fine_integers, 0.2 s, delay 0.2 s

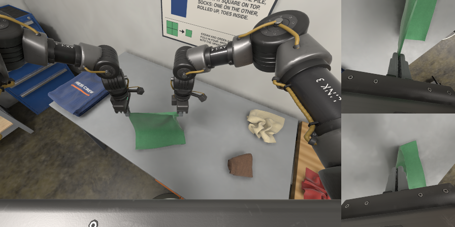R 530 -48 995, 0 0 -100, -100 0 0, 3. L 529 208 996, -1 0 -100, -100 0 1, 4. Base. Head 0 54. Camera 123 1 1561, 58 0 -81, 0 -100 0
52983,-4836,99507,22200,-22155,-25,259,52858,20834,99617,22214,-22121,-129,373,0,0,0,11,9497

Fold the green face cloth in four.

56126,-4844,96703,22205,-22201,16,0,56056,20830,96819,22242,-22146,-70,678,-3,0,0,21,9490
